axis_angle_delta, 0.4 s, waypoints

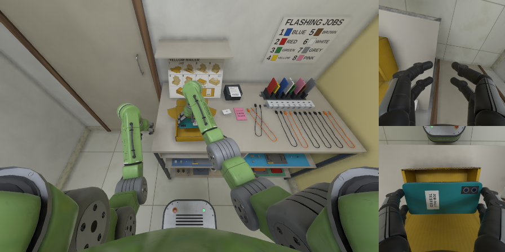R 576 -15 138, 0 -1 -100, -3 100 -1, 126, tips 18 -79 143, 18 82 142, -18 82 142, -18 -80 143. L 527 265 117, 25 4 -97, -15 99 0, 36, tips 18 26 146, 18 -26 147, -18 -26 147, -18 27 147. Base. Head 0 56. Camera 106 2 801, 56 0 -83, 0 -100 0

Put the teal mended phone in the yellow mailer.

right position: 0.5 -0.1 -1.9; rotation: 0.57 -0.08 -0.82 0.2; thumb: 0.0 1.0 0.4; index: 0.0 -1.3 0.5; middle: 0.0 -1.3 0.5; ring: 0.0 1.3 0.5
left position: 0.0 0.0 0.0; gripper: 3.6; thumb: 0.0 0.0 0.0; index: 0.0 0.0 0.0; middle: 0.0 0.0 0.0; ring: 0.0 0.0 0.0
base: 0.1 0.0 0.0
head: 0.4 0.0
